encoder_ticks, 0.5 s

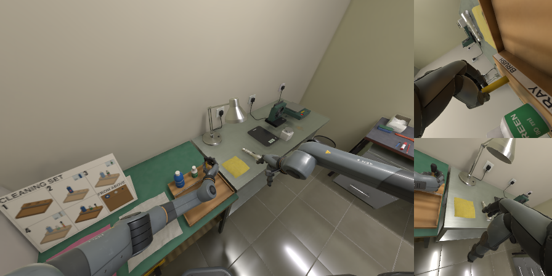R joints 13 86 -32 116 -129 45 -133, 486 -299 241, 0 0 -100, 100 0 0, 96, tips 17 -13 122, 29 106 123, 6 107 125, -18 107 121. L joints 34 3 -68 36 -79 -42 51, 651 -31 111, 87 45 -18, -45 89 4, 12, tips 17 -32 123, 25 -60 125, 6 -60 125, -14 -59 121. Torso joints 843. Camera 133 -5 803, 73 -4 -68, -6 -100 0
2196,3031,1688,3364,584,2559,536,96,17,-13,122,29,106,123,6,107,125,-18,107,121,2440,2081,1276,2458,1150,1566,2629,12,17,-32,123,25,-60,125,6,-60,125,-14,-59,121,843

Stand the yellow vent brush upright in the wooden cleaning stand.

2195,3031,1688,3364,584,2559,536,96,17,-13,122,29,106,124,6,107,125,-18,107,121,2454,2055,1257,2391,1130,1564,2686,0,19,-59,112,23,-41,117,6,-56,123,-13,-53,119,843
